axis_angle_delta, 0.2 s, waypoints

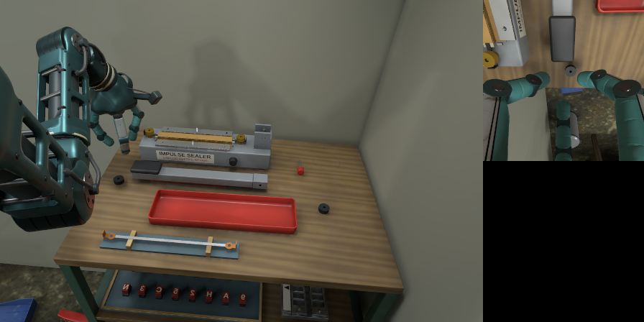R 535 49 118, 2 1 -100, -82 57 -1, 40, tips 0 -28 153, 24 14 153, -24 14 152. Base. Camera -88 -205 574, 78 -3 -63, 0 -100 4

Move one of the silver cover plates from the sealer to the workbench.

position: 0.7 -1.6 0.4; rotation: 0.00 0.00 -1.00 9.5; index: 0.0 0.0 0.0; middle: 0.0 0.0 0.0
base: 0.0 0.0 0.0
